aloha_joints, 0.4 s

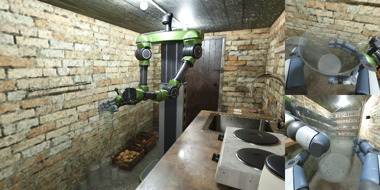R joints 33 -5 90 92 -91 -11, 560 -273 1005, 95 31 10, 30 -95 5, 101, tips 0 -59 145, 12 60 147, -12 59 147. L joints -28 31 68 71 -94 23, 560 -264 1050, 21 -89 -41, -98 -21 -3, 126, tips 0 73 147, 12 -73 147, -12 -70 147. Torso joints 689. Camera 1546 558 1326, -87 -47 -16, -47 88 -1
[-0.496, 0.539, 1.193, 1.234, -1.647, 0.395, 1.00, 0.000, 0.073, 0.147, 0.012, -0.073, 0.147, -0.012, -0.070, 0.147, 0.577, -0.088, 1.576, 1.613, -1.590, -0.184, 0.80, 0.000, -0.059, 0.145, 0.012, 0.060, 0.147, -0.012, 0.059, 0.147, 0.689]

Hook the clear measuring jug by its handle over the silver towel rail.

[-0.438, 0.452, 1.389, 1.257, -1.736, 0.483, 1.00, 0.000, 0.072, 0.147, 0.012, -0.071, 0.148, -0.012, -0.069, 0.148, 0.577, -0.089, 1.579, 1.611, -1.589, -0.183, 0.68, 0.000, -0.030, 0.146, 0.012, 0.036, 0.148, -0.012, 0.035, 0.147, 0.689]
